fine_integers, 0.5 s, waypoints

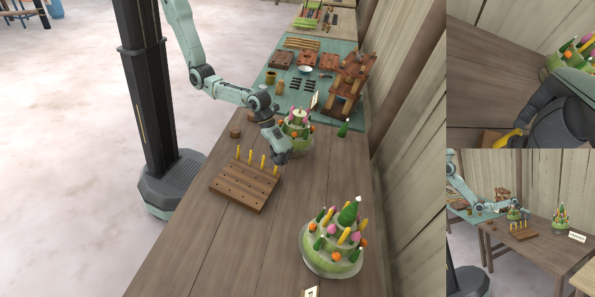R 719 -211 114, 0 0 -100, 92 -39 0, 1, tips 19 41 149, 21 70 150, 8 52 89, -13 49 80. Base. Camera 864 -994 847, -34 67 -66, 88 47 2
71910,-21113,11413,26151,17354,43,51,1943,4148,14866,2136,6988,15048,775,5230,8930,-1327,4852,7993,0,0,0

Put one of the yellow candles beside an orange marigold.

72035,-20591,17336,26152,17357,41,0,2047,4750,14657,2243,6435,14833,779,5246,8272,-1326,4858,7375,0,0,1
